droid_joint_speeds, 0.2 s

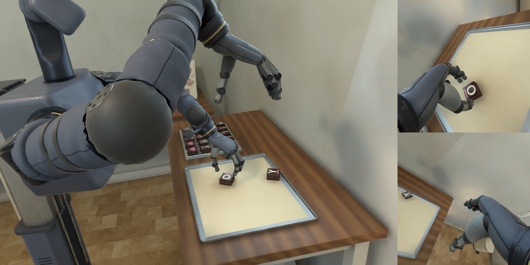R joints 116 42 -76 111 -96 99 -113, 489 -141 408, 0 0 -100, 100 0 0, 96, tips 15 -12 123, 21 106 124, 4 106 125, -13 107 122, -28 104 102. L joints 70 55 -91 125 40 -58 56, 464 136 55, 0 0 -100, -89 45 0, 53, tips 15 -12 124, 24 -80 125, 6 -80 125, -10 -41 66, -22 -39 60. Torso joints 719. Camera 374 -742 601, 1 91 -41, 99 -5 -10

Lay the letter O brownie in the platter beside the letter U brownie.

[0.00, 0.00, 0.00, 0.00, 0.00, 0.00, 0.00, 0.00, 0.000, 0.000, 0.000, 0.000, 0.000, 0.000, 0.000, 0.000, 0.000, 0.000, 0.000, 0.000, 0.000, 0.000, 0.000, -0.07, -0.01, -0.02, -0.04, -0.08, 0.04, 0.02, 0.45, 0.000, 0.000, 0.000, 0.000, 0.000, 0.000, 0.000, 0.000, 0.000, 0.000, 0.000, 0.000, 0.000, 0.000, 0.000, 0.000]
